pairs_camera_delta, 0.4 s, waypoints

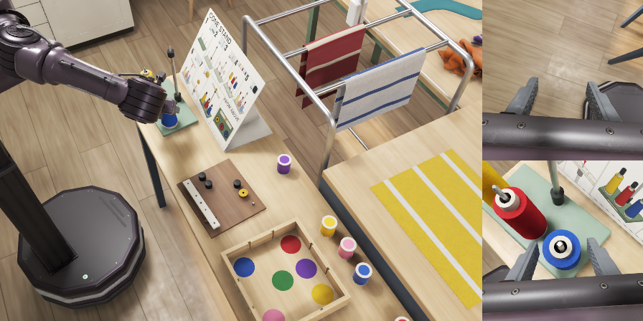R -254 -180 1662, 14 1 99, 97 19 -14, 64. L -857 -485 1841, 32 31 90, 67 60 -44, 64. Base. Camera 1327, 0 -59 -81

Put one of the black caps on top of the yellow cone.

R: position x=+1 y=-30 z=-43 rotation rx=-0.3 ry=+0.2 rz=+0.7 | L: position x=+1 y=+0 z=+0 rotation rx=+0.3 ry=+0.3 rz=-0.1 | base forward=+0 left=+0 turn_left=+0.0
